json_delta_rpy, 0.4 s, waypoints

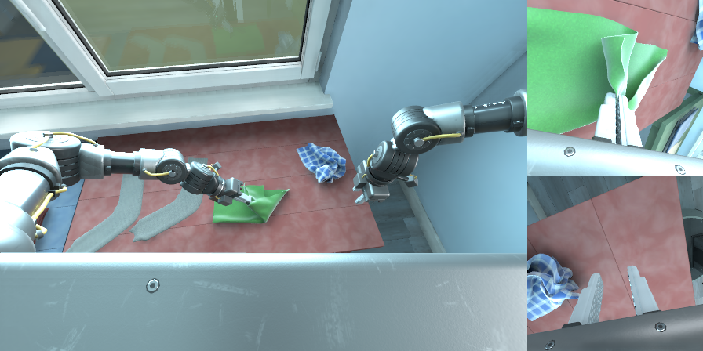R 389 -301 923, 0 1 -100, -100 0 0, 32. L 405 59 842, -1 -65 -76, 0 -76 65, 2. Base. Head 0 61. Camera 115 -1 1550, 48 0 -88, 0 -100 0

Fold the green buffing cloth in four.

{"right": {"position": {"x": 0.1, "y": 0.6, "z": 0.1}, "rotation": {"roll": -0.1, "pitch": 0.3, "yaw": -0.1}}, "left": {"position": {"x": 0.5, "y": 73.8, "z": -12.8}, "rotation": {"roll": -7.6, "pitch": 0.0, "yaw": 0.0}, "grip": 0.01}, "head": {"pan": -0.1, "tilt": 0.0}}
